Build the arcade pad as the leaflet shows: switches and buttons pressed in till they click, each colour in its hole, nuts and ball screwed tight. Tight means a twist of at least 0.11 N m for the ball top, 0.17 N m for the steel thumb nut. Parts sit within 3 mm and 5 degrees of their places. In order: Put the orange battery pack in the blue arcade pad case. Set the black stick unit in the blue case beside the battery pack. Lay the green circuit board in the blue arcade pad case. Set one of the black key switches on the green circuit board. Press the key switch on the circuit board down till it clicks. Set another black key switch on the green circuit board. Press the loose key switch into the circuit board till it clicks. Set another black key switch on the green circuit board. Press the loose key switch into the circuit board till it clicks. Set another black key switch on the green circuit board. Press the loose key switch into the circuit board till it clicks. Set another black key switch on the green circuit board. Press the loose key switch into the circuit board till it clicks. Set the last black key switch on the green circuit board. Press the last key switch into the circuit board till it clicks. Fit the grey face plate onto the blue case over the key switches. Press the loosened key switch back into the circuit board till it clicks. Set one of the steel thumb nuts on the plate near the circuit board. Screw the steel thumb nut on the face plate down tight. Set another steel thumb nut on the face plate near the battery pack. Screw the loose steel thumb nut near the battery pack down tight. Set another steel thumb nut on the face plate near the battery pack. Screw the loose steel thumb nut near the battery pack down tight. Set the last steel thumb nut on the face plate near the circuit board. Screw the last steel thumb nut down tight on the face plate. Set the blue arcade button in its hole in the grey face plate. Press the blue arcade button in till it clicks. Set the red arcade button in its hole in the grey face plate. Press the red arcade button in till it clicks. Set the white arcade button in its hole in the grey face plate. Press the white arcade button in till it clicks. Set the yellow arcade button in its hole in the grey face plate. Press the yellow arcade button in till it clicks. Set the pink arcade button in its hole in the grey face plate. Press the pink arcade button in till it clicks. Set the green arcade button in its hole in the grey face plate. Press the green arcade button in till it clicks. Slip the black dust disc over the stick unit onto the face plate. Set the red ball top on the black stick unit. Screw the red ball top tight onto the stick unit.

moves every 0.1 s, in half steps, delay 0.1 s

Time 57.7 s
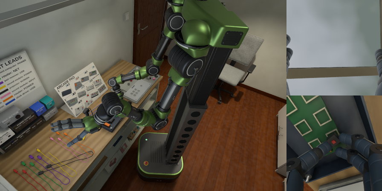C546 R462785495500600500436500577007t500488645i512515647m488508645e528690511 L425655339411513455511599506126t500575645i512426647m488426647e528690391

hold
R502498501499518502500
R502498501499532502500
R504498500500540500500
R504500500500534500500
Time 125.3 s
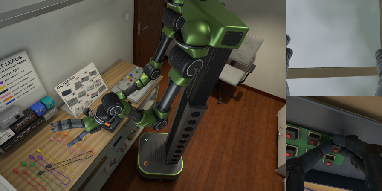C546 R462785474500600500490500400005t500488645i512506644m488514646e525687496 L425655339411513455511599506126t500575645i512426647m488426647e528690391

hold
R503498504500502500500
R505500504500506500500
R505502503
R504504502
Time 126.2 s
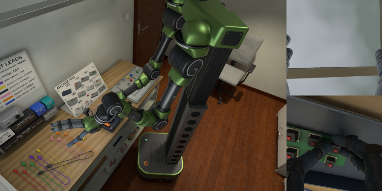C546 R462786474500600500488500401005t500488645i512506644m488514646e524687495 L425655339411513455511599506126t500575645i512426647m488426647e528690391

hold
hold
Rt500502499m500496498
Rt500501500m500500501
R501496503t500499500i500502500m500501500
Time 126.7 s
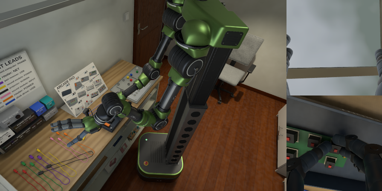C546 R462786474500600500488500401005t500488645i512506644m488514646e524687495 L425655339411513455511599506126t500575645i512426647m488426647e528690391

R501494503t500497500i500503500m500503500
R504486502t500496500i500505500m500503499
R502478501t500496500m500503500
R501472498496500500500i500506501m500501500
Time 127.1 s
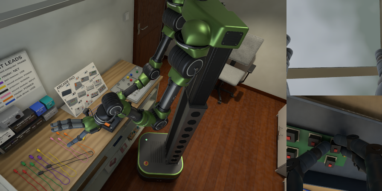C546 R462786474500600500488500401011t500485645i512508644m488517646e524687495 L425655339411513455511599506126t500575645i512426647m488426647e528690391

R496470494490500502500t500498500i500506502m500499500
R492478485480500504500i500506502m500499500
R487486476474500503500
R490498480477500502500
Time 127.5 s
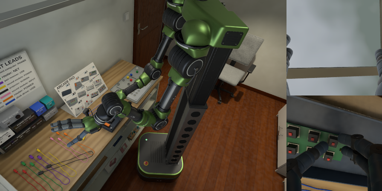C546 R461781473499600496488496401017t500482645i512515646m488518646e527688497 L425655339411513455511599506126t500575645i512426647m488426647e528690391

R493506488
R500518496i500501500
R502526501
R502532501
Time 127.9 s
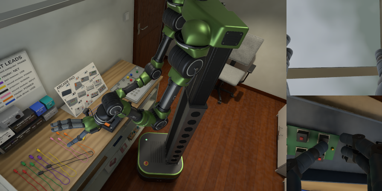C546 R460782470499599486488486402018t500482645i512517646m488517646e528689498 L425655339411513455511599506126t500575645i512426647m488426647e528690391

R502540501t500498501
R503538499t500496502
R504532497t500494504
R505510498t500489506
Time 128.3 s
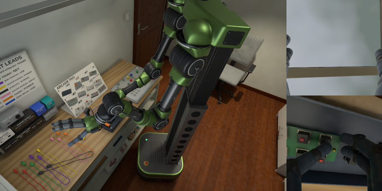C546 R459784471498599487488487402011t500489641i512517646m488517646e525688497 L426654340411512455511599506126t500575645i512426647m488426647e528690391

R504488500t500486507
R506468505t500483508
R507460508t500483506
R509460509t500486504
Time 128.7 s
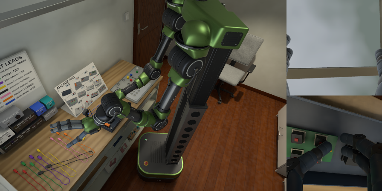C546 R459783469499599486488486402015t500485645i512517646m488517646e526688498 L424655339411513455512599506126t500575645i512426647m488426647e528690391

R506464505t500494501
Rt500505498
R503486499t500508497
R501494498
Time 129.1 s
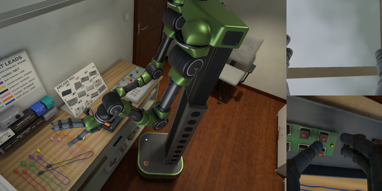C546 R460777470498599486488486402026t500474648i512517646m488517646e530689500 L425654340411513455511599506126t500575645i512426647m488426647e528690391

hold
hold
Rt500501500
R504500506
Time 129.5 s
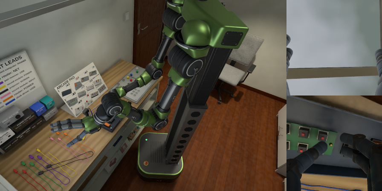C546 R460777470499599486488486402020t500481646i512517646m488517646e530689500 L425655339411513455511599506126t500575645i512426647m488426647e528690391

R510500520502510501500
R520502543502522501500
R533502571503538499500
R547502597503552499500
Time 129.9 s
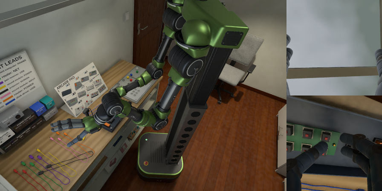C546 R461777472498599487484487402019t500481646i512517646m488517646e531690501 L425655339411513455511599506126t500575645i512426647m488426647e528690391

R557504618504564497500
R564504632505572498500
R566504637506576496500
R566504640506576496500
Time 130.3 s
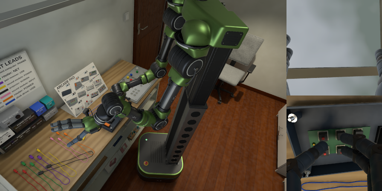C546 R468778489495599489454488412019t500481646i512517646m488517646e540692508 L425655339411513455511599506126t500575645i512426647m488426647e528690391

R566506640504576495500
R566506640504576495500
R567506638505578494500
R567504638505578494500
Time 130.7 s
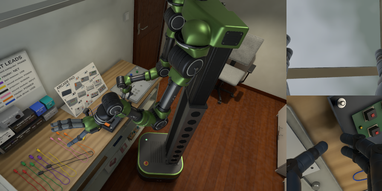C546 R478778511494600494422491438019t500481646i512517646m488517646e549693512 L425655339411513455511599506126t500575645i512426647m488426647e528690391

R566504640503578493500
R568506641503578495500
R568506641503578493500
R568506641503576493500
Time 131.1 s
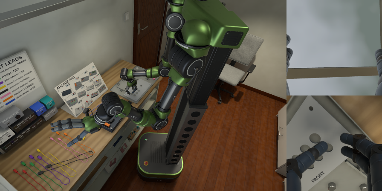C546 R488779533495600497403495476019t500481646i512517646m488517646e553693512 L425655339411513455511599506126t500575645i512426647m488426647e528690391

R566504642503576493500
R564504641501576494500
R561504633501572494500
R557504622501566494500
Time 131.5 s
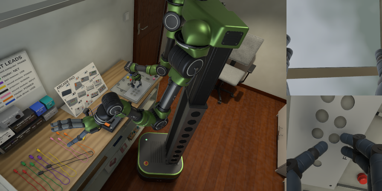C546 R498780556498600499402498517019t500481646i512517646m488517646e549693514 L425655339411513455511599506126t500575645i512426647m488426647e528690391

R547504602501554494500
R536502579500542496500
R523500549502526496500
hold
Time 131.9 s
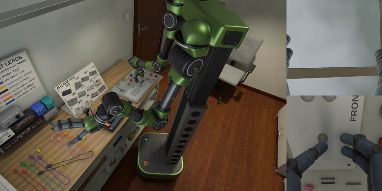C546 R506781573500600499412501548019t500481646i512517646m488517646e543692522 L425654340411513455511599506126t500575645i512426647m488426647e528690391

hold
hold
R502500501500500500500
hold
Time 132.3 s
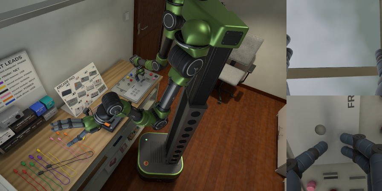C546 R507781576501600500415502553019t500481646i512517646m488517646e542692524 L425655340411513455511599506126t500575645i512426647m488426647e528690391

hold
B501501500
B505508500
R501498498 B513521501
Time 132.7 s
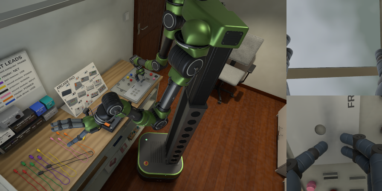C546 R507781576501600499415502553019t500481646i512517646m488517646e542692524 L425654340411513455511599505126t500575645i512426647m488426647e528690391

B521533502
B526539502
B525537502
B519528502
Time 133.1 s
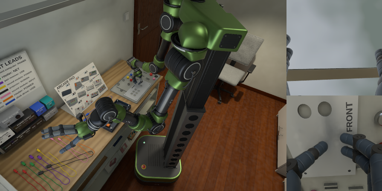C546 R499781565501600499415501553019t500481646i512517646m488517646e534692513 L418654328412512455511599505126t500575645i512426647m488426647e520690379

B509514501
hold
hold
hold
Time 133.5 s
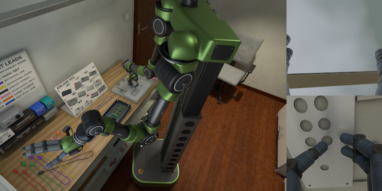C546 R492781555502600500415502552019t500481646i512517646m488517646e528692505 L411656318412513455512599506126t500575645i512426647m488426647e515690372

hold
hold
hold
hold
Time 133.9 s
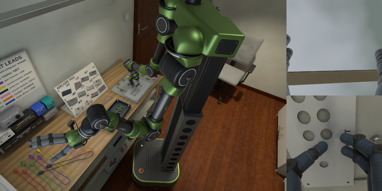C546 R494781557501600499415502552019t500481646i512517646m488517646e529692506 L413654321412512455511599505126t500575645i512426647m488426647e515690372

hold
hold
hold
hold
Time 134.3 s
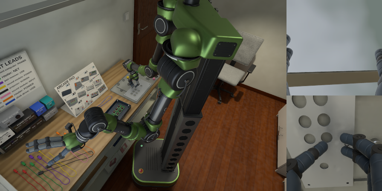C546 R493781556501600499415502552019t500481646i512517646m488517646e529692505 L413655319412513455511599506126t500575645i512426647m488426647e515690372

hold
hold
R500498500t500493500i500508500m500508500
Rt500484500i500516500m500516500
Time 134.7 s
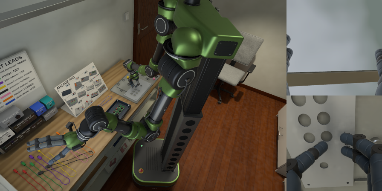C546 R493781557502600499415502552019t500481646i512517646m488517646e529692506 L413655320412513455511599506126t500575645i512426647m488426647e515690372

R503498504t500477500i500523500m500523500
Rt500474500i500527500m500527500
Rt500479500i500521500m500521500
hold
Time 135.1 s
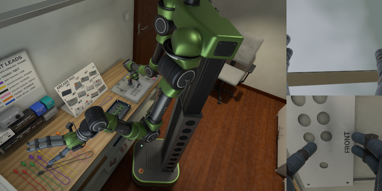C546 R493781557501600499415502552062t500460646i512539647m488539647e529692506 L413654320412513455511599506126t500575645i512426647m488426647e515690372

Ri500506500
hold
hold
Rm500501500
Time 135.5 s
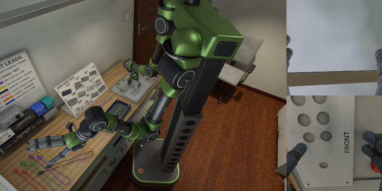C546 R493781557501600499415502552088t500447646i512552647m488551647e529692506 L413655320412513455511599506126t500575645i512426647m488426647e515690372

hold
R504498497
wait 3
R503514499502500501500
R502530501
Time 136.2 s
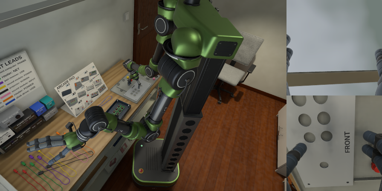C546 R493781557501600499415502552088t500447646i512552647m488552647e529692505 L413655320412513455511599506126t500575645i512426647m488426647e515690372

R504542502503500504500
R502544501
R502540501
R503534499
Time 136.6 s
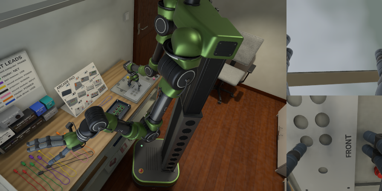C546 R494786557500600500415500552088t500447646i512552647m488552647e528691507 L413655320412513455511599506126t500575645i512426647m488426647e515690372

R503522499
hold
hold
hold
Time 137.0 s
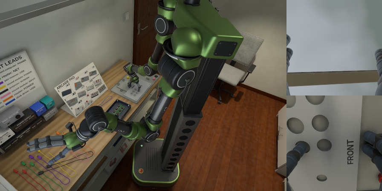C546 R494790557500600501415499552088t500447646i512552647m488552647e526691508 L413655320412513455511599506126t500575645i512426647m488426647e515690372

hold
Rt500500499
Rt500503500i500496500m500496500
Rt500511500i500489500m500489500
Rt500510500i500492500m500492500
Rt500521498i500484499m500484499
